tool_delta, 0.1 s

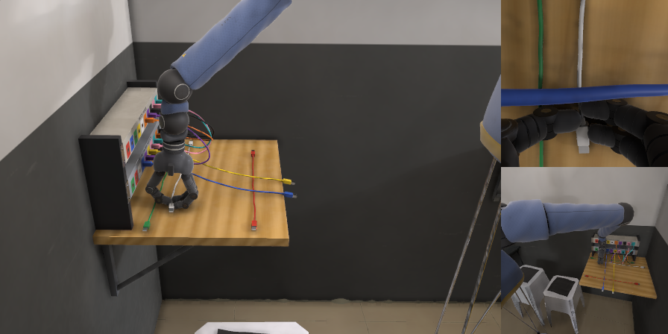R -222 702 1086, -9 100 -1, 100 9 -1, 3, tips 0 -15 158, 15 5 159, -15 15 160. Base. Camera 1557, 0 47 88, 100 -1 0

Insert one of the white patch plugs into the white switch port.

R494498475500500500497t500503498i500499499m500497498 B500500500
